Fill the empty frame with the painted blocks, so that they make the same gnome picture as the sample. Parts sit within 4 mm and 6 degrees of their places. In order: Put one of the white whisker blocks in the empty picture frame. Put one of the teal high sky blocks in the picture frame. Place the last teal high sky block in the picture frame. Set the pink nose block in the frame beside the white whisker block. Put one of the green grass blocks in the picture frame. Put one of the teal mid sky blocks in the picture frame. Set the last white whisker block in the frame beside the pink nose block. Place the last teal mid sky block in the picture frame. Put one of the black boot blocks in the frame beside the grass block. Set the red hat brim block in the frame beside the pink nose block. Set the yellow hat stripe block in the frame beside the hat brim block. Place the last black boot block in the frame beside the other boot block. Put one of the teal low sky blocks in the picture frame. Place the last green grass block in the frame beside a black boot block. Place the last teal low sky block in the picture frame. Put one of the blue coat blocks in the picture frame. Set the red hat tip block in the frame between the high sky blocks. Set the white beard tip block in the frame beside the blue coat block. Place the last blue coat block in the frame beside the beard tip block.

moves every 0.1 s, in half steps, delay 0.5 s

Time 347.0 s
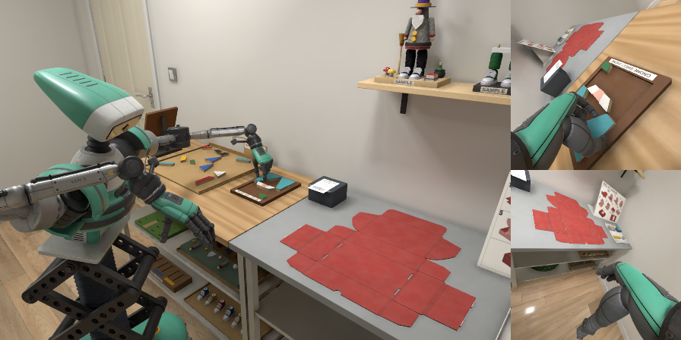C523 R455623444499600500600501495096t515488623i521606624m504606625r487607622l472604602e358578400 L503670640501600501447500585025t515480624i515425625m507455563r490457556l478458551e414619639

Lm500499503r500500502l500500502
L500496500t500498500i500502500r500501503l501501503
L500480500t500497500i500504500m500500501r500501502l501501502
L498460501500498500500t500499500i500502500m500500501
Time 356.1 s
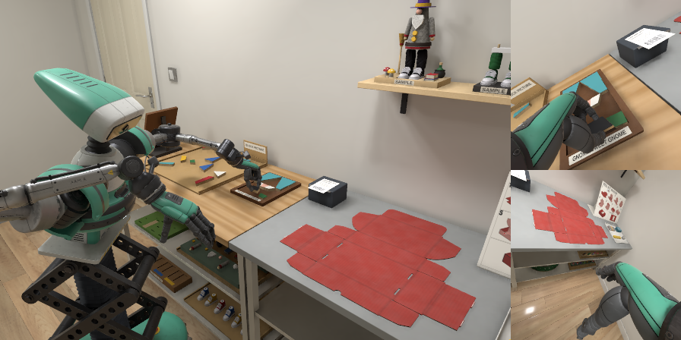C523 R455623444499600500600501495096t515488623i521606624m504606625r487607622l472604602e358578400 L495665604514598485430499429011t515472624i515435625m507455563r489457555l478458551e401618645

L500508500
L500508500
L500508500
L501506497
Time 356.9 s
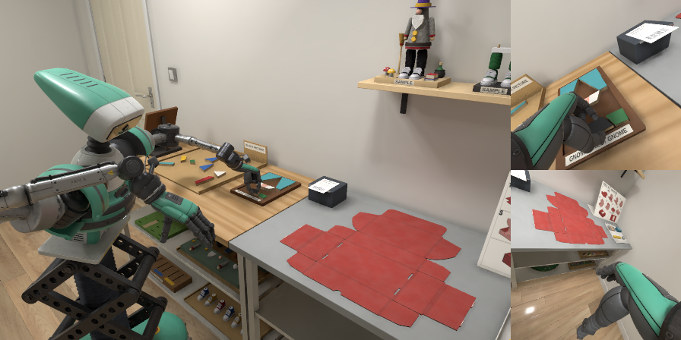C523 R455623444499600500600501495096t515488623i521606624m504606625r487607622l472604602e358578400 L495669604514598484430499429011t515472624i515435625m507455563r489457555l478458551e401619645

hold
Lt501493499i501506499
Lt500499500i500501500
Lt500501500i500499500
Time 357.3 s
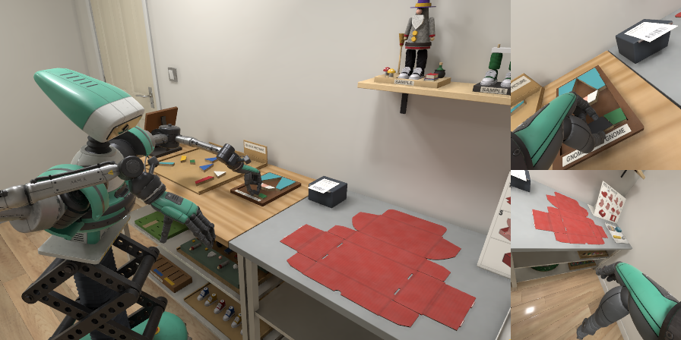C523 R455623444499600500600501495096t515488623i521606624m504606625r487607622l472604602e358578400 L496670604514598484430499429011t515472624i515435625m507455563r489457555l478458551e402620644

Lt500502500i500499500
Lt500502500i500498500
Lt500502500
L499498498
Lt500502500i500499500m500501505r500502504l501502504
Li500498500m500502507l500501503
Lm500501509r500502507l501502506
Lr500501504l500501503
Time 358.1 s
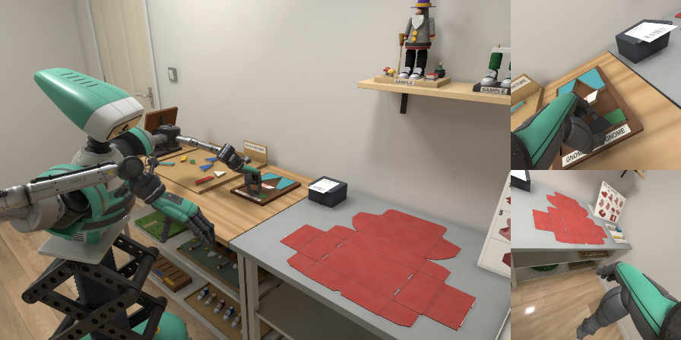C523 R455623444499600500600501495096t515488623i521606624m504606625r487607622l472604602e358578400 L496670604514598484430499429016t515474624i515432625m507455563r489457555l478458551e402620644

Ll500500503
Lm499500502r500500502l500500502
hold
Lr500500502
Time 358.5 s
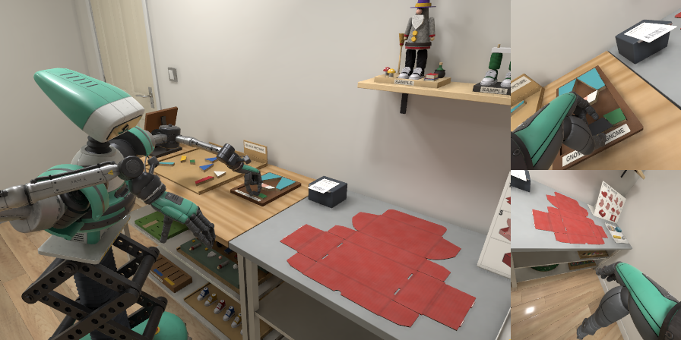C523 R455623444499600500600501495096t515488623i521606624m504606625r487607622l472604602e358578400 L495670603515598484430499429017t515476624i515430625m507457570r490459560l478460554e402620644

L500498500t500502500i500498500m500499501r500500502l501500501
L500482500t500504500i500497500l501500501
L499462503500498500500
L487458509501488502500
L469470518502476504500
L448480531503460505500
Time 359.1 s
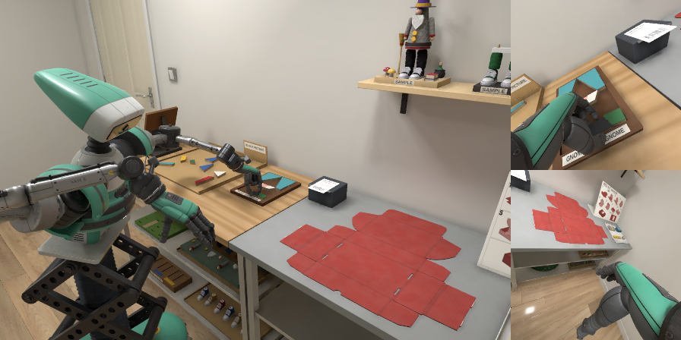C523 R455623444499600500600501495096t515488623i521606624m504606625r487607622l472604602e358578400 L496670603514598484430499429018t515476624i515430625m506457573r490459564l478461558e402620644

L430482544505444506500
L416486551506436508500
L413490553505434509500
L414494555503434510500
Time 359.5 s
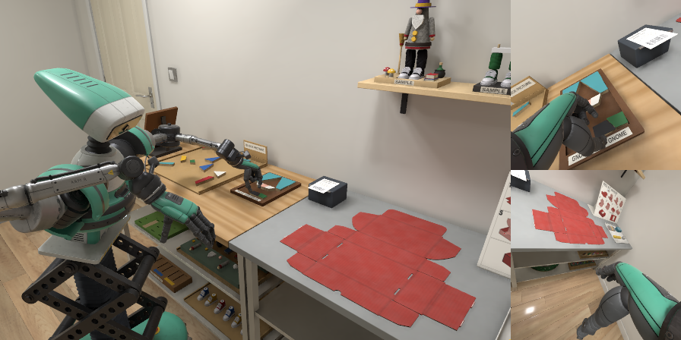C523 R455623444499600500600501495096t515488623i521606624m504606625r487607622l472604602e358578400 L494664605515598485433499425023t515480624i515427625m506456574r490459566l479461559e401618645

L414496557503432510500
L412500556502432513500
L410504557499432512500
L409506560499434512500
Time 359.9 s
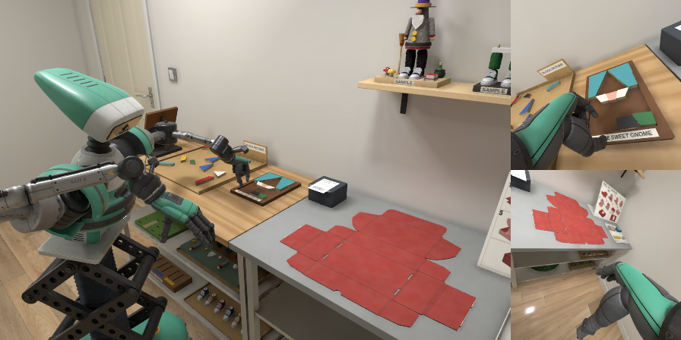C523 R455624444499600500600501495096t515488623i521606624m504606625r487607622l472604602e358578400 L482661612515599493460499408024t515480624i515427625m506456574r490459566l479461559e398615646

L410508561499434512500
L411514559496436511500
L414518557496438509500
L431516546496452506500
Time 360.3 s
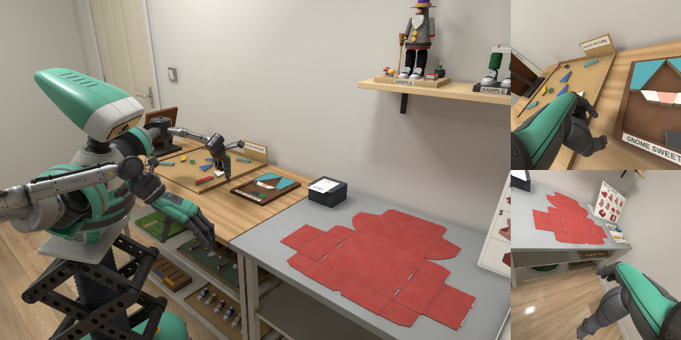C523 R455624444499600500600501495096t515488623i521606624m504606625r487607622l472604602e358578400 L464660624511599500506499400024t515480624i515427625m506456574r490459566l479461559e392611648

L452512533498468505500
L475508517499484503500
hold
L500500500500498500500
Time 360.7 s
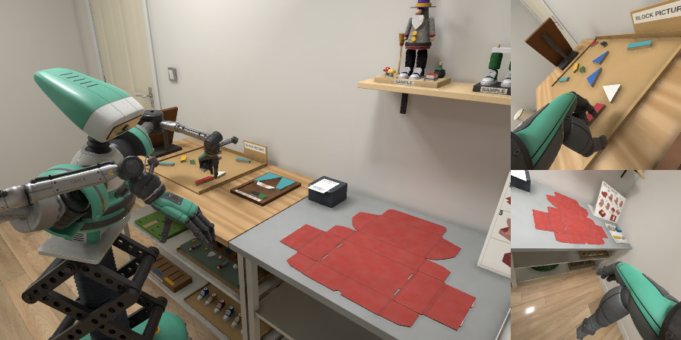C523 R455623444499600500600501495096t515488623i521606624m504606625r487607622l472604602e358578400 L446662635504600501549499413024t515480624i515427625m506456574r490459566l479461559e383602649

hold
hold
L498514501
L497526504
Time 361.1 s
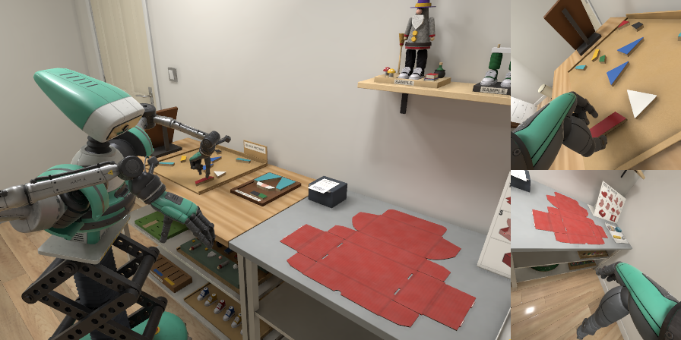C523 R455623444499600500600501495096t515488623i521606624m504606625r487607622l472604602e358578400 L436665642500600500569500428024t515480624i515427625m506456574r490459566l479461559e376596648

L497530504
L498524501
L499516498
L500508500
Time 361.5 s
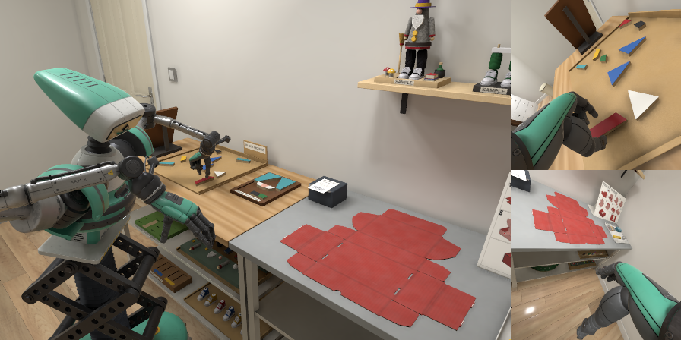C523 R455623444499600500600501495096t515488623i521606624m504606625r487607622l472604602e358578400 L436665642500600500570500428024t515480624i515427625m506456574r490459566l479461559e376596648

hold
hold
hold
Lt501494500i500505500
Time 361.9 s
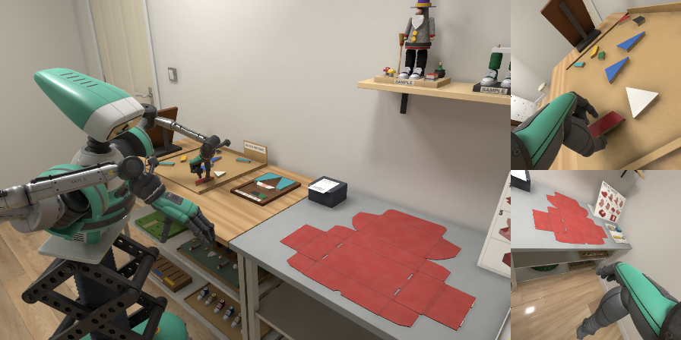C523 R455624444499600500600501495096t515488623i521606624m504606625r487607622l472604602e358578400 L435670643500600500570500428024t515480624i515427625m506456574r490459566l479461559e377597648

Lt500488500i500511500
Lt500491500i500509500
Lt500495499i500504499m500500499
Lt501493498i501507498m500500497r500500497l500500498
Lt501490497i501510497
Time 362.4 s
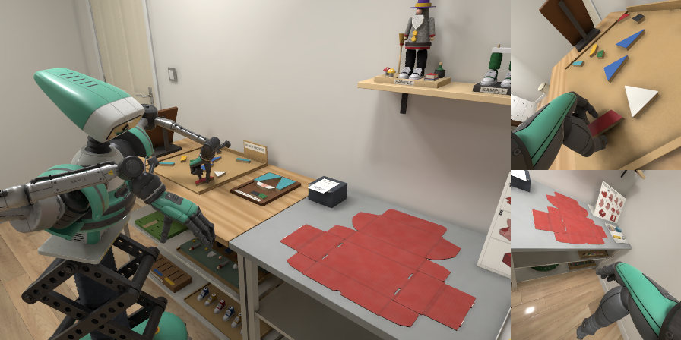C523 R455623444499600500600501495096t515488623i521606624m504606625r487607622l472604602e358578400 L435671643500600500570500428022t515479624i515428625m506456574r490459566l479461559e378597648

L500490500m500500497r500500497l501500497
L500474500t501489497i501511497m500500497r500500497e491502500
L513464495500508500500m500500497l501499498
L540468491501526502500t501490498i502511497m500500497r500500497l501499498
L571476484499544503500m500500497l500500498
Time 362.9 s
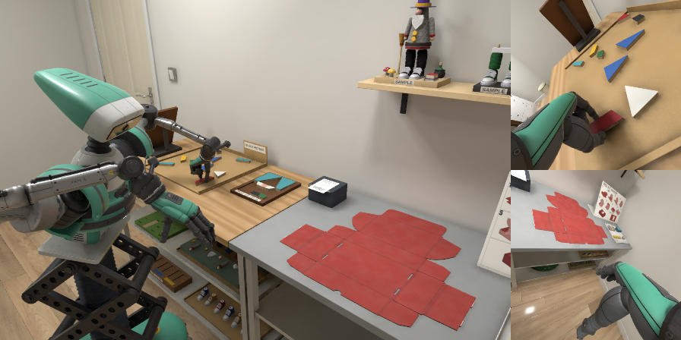C523 R455623444499600500600501495096t515488623i521606624m504606625r487607622l472604602e358578400 L435671643500600500570500428012t515472624i515434625m506456573r490459565l479461559e378597648

L591482481498556501500m500500497r500499497l500500498
L603484477499562498500
L605488476499564498500m500500497r500499498l500499498
L606492475500564500500
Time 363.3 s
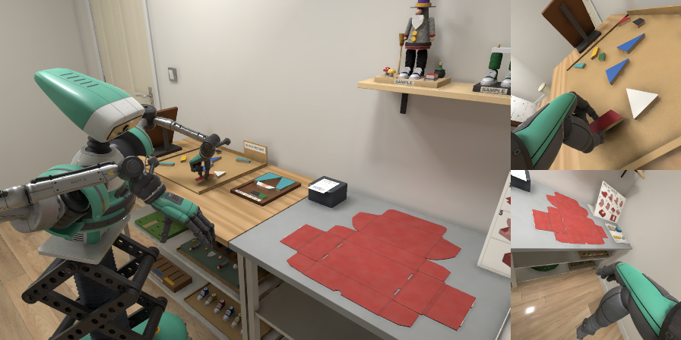C523 R455623444499600500600501495096t515488623i521606624m504606625r487607622l472604602e358578400 L437666642500600500567500426011t515471624i515434625m506456569r490459561l479460555e378599648

L607494477500564500500m500499498r500499498
L607498477499564498500
L607500477499566498500
L609502476499566498500e546522484
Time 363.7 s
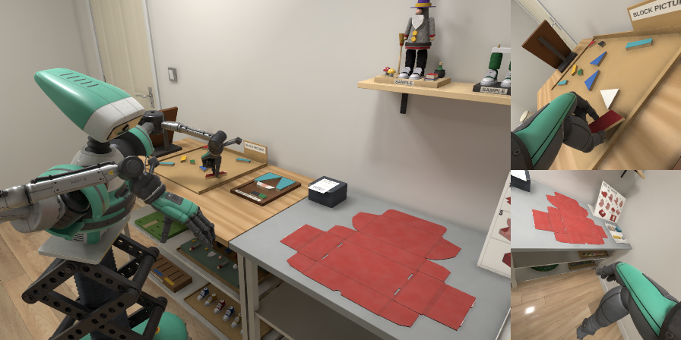C523 R455623444499600500600501495096t515488623i521606624m504606625r487607622l472604602e358578400 L455663639499600499534500406011t515471624i515434625m506456566r490459558l479460553e389608648

L611504475501564497500e546522481
L612508477500562496500
L607516477499562498500
L591516481499552498500
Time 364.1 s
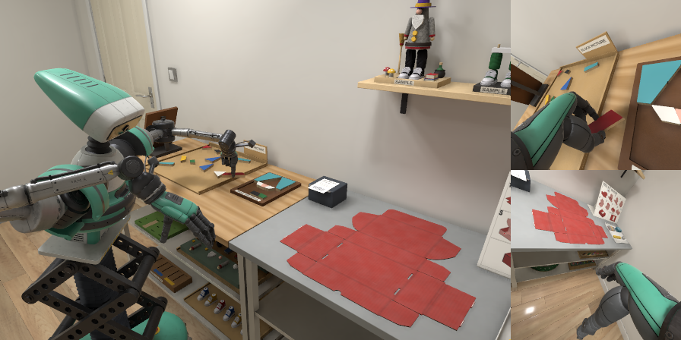C523 R455623444499600500600501495096t515488623i521606624m504606625r487607622l472604602e358578400 L474662635498600499496499400011t515471624i515434625m506455563r490458556l478459552e397615646

L564516485499536498500
L538510492500520496500
hold
hold
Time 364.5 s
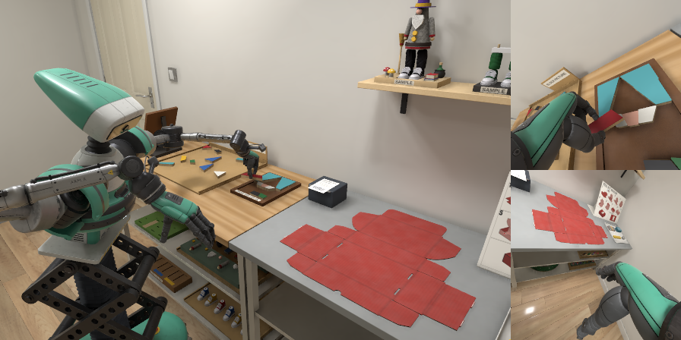C523 R455623444499600500600501495096t515488623i521606624m504606625r487607622l472604602e358578400 L499663629498600500448499414011t515471624i515434625m506455563r490458556l478459552e409621641

hold
hold
hold
L501504502499500498500
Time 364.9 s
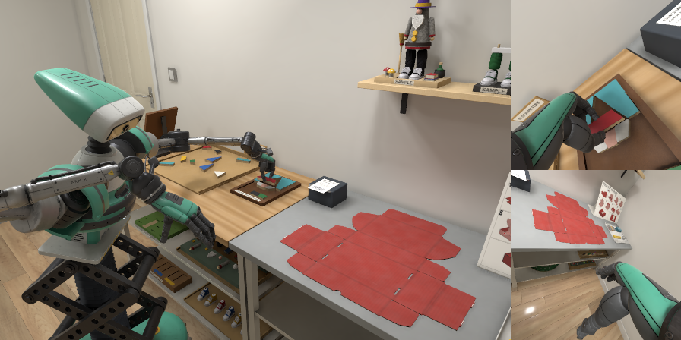C523 R455624444499600500600501495096t515488623i521606624m504606625r487607622l472604602e358578400 L511665626499600500430499428011t515471624i515434625m506455563r490458556l478459552e413624638

L499508503
L499508503499500498500
L500506500
L499506498
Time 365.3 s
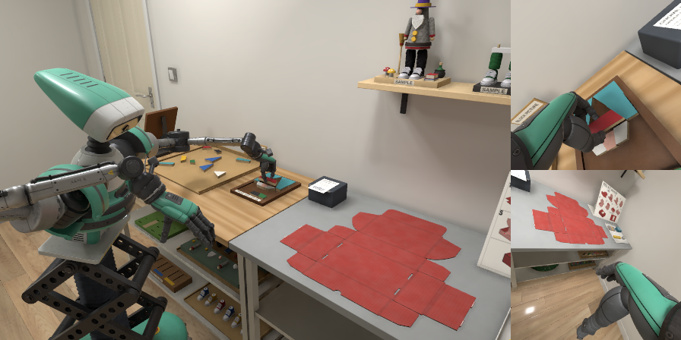C523 R455623444499600500600501495096t515488623i521606624m504606625r487607622l472604602e358578400 L511665626500600500430500428011t515471624i515434625m506455563r490458556l478459552e413624638

L499508498
hold
L499502498
L499500498
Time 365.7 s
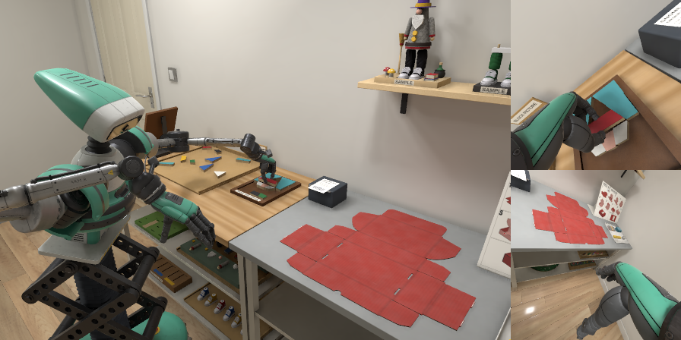C523 R455623444499600500600501495096t515488623i521606624m504606625r487607622l472604602e358578400 L511667627501600499430500428011t515471624i515434625m506455563r490458556l478459552e412624639

hold
hold
Lt500495499i500505499
Lt499500500i500501500
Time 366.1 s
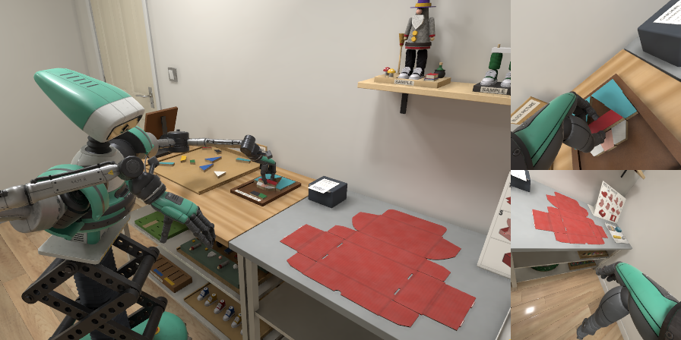C523 R455624444499600500600501495096t515488623i521606624m504606625r487607622l472604602e358578400 L511668627501600499430500428011t515471624i515434625m506455563r490458556l478459552e412624639

L500498500t500501500i500499500
Lt500502500i500498500
Lt500502500i500498500
Li500498500
Lt500502500i500499500m500501503r500501502l500500502
Lm500500506r500501504l501502503
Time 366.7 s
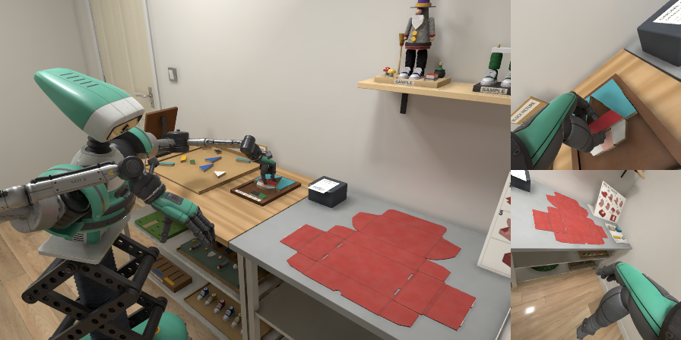C523 R455623444499600500600501495096t515488623i521606624m504606625r487607622l472604602e358578400 L511668626501600499430500428012t515472624i515434625m506455563r490458556l478459552e412624639

Lm500500506l500502505
Lm500500503r500501506l500501503
Lm500500502l500500502
Lm500500502r500501505l501500502
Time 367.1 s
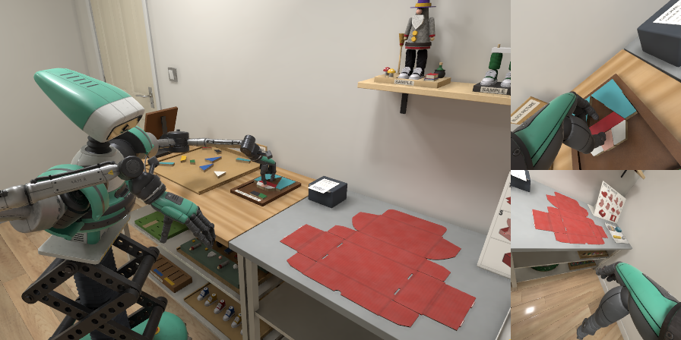C523 R455623444499600500600501495096t515488623i521606624m504606625r487607622l472604602e358578400 L511668626501600499430500428016t515474624i515431625m506455563r490458556l478459552e412624639

Lr500500502
L500496500t501503500i500497500m500500502r500500502l500500502
L500478500t501505500i500496500m500500502l500500502
L496460502m500500502
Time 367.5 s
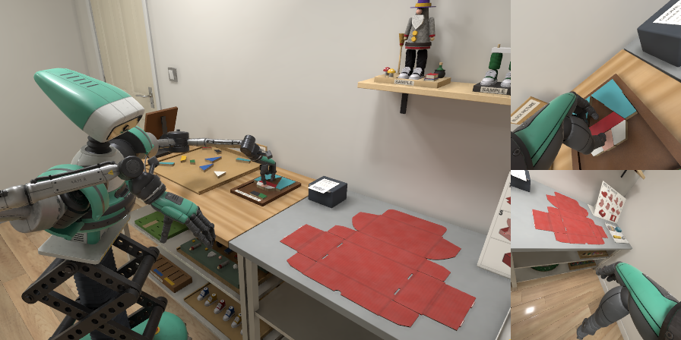C523 R455623444499600500600501495096t515488623i521606624m504606625r487607622l472604602e358578400 L511668626501600499430500428017t514475624i515431625m506456569r490459562l478461556e412624639

L481460516500504500500t500502500m500500502
L459474534500508500500
L429486559500514500500m500501501
L407486574500518500500
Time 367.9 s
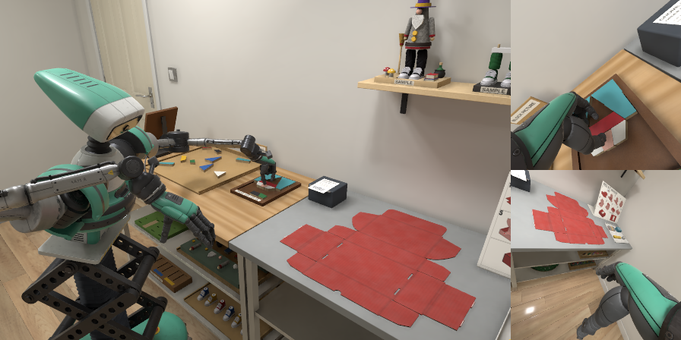C523 R455624444499600500600501495096t515488623i521606624m504606625r487607622l472604602e358578400 L511667627501600499430500428019t515477624i515429625m506456571r490460566l479461558e412624639

L395488585500520500500
L393490586498520501500
L394494583498520501500e379400501
L395494585498520501500e390414486
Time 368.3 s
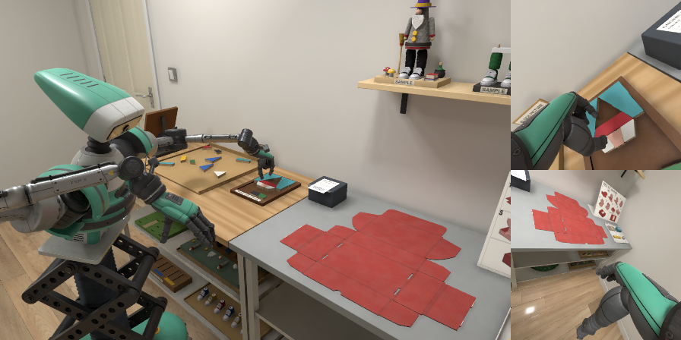C523 R455624444499600500600501495096t515488623i521606624m504606625r487607622l472604602e358578400 L505661631501600500428500431024t515480624i515427625m506456574r490460566l479461559e403618644

L395496585500518500500e399428477
L393500586501518502500e411440471
L394500583500520500500e421456468
L395502585498520501500e426476470
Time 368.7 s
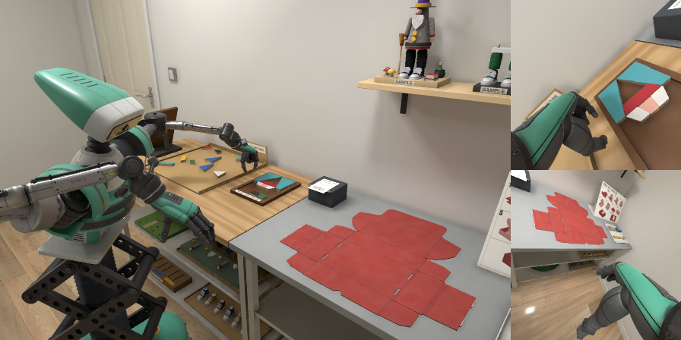C523 R455623444499600500600501495096t515488623i521606624m504606625r487607622l472604602e358578400 L487660645501600500420501440023t515480624i515427625m507457574r490460566l479461560e384603649

L395502585498518501500e431500474
L394502583501518502500e434524480
L394506583501520502500
L396506582501520502500
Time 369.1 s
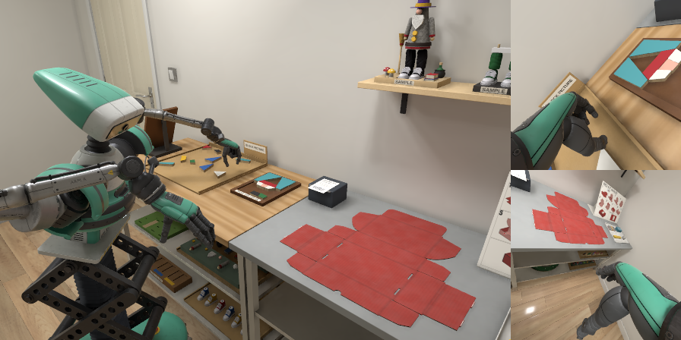C523 R455623444499600500600501495096t515488623i521606624m504606625r487607622l472604602e358578400 L466659662501600500413501451023t515480624i515427625m507457574r490460566l479461560e363588645

L396508582499520503500
L395510580499520503500
L395510580501520502500
L398512581501520502500
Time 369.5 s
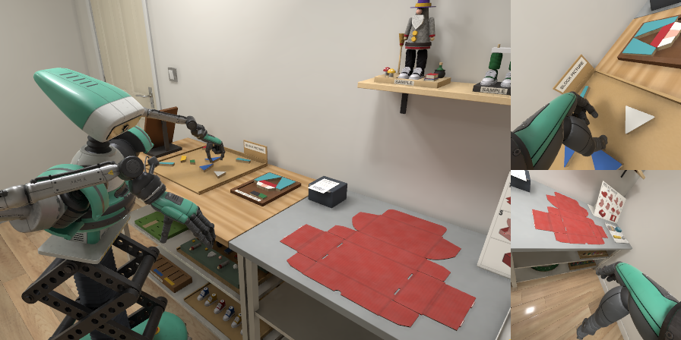C523 R455624444499600500600501495096t515488623i521606624m504606625r487607622l472604602e358578400 L443660681501600500407501464023t515480624i515427625m507457574r490460566l479461560e346589638

L400512577501518502500
L408514571501516502500
L431512553501510502500
L455508536501508502500
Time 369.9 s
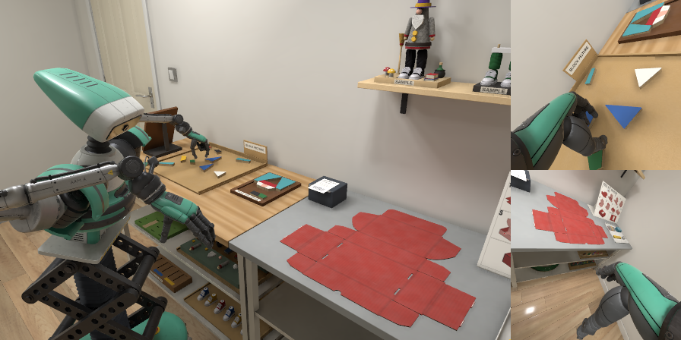C523 R455623444499600500600501495096t515488623i521606624m504606625r487607622l472604602e358578400 L422662697501600499403500477023t515480624i515427625m507457574r490460566l479461560e339600637

L480502517
L492500506
hold
hold
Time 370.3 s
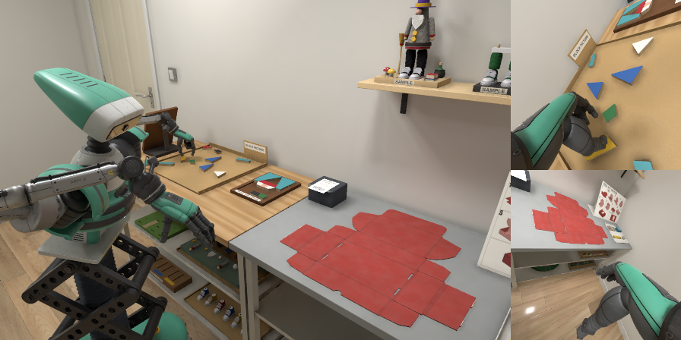C523 R455623444499600500600501495096t515488623i521606624m504606625r487607622l472604602e358578400 L404664711501600499401501487023t515480624i515427625m507457574r490460566l479461560e341606639

hold
L504512503
L504522504
L504526503
L501522502
